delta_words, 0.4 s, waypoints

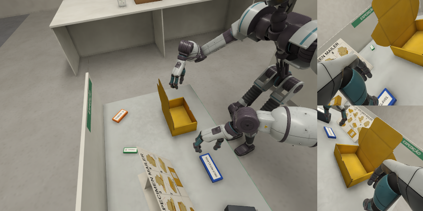R 78 763 956, 0 100 -1, -64 -1 -77, 42, tips 21 27 153, 30 89 155, 5 89 154. L 182 770 450, -5 100 -6, 100 5 -1, 58, tips 21 -19 153, 30 -97 155, 6 -98 155. Base. Camera 904, -6 71 70, 100 8 0

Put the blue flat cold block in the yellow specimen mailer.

R down 1 tipaway 1t500500500i500500500 L right 18 down 54 near 43 tipaway 3 ccw 17 tipright 2 open 16t500509500i500491500m500491500 B500500500
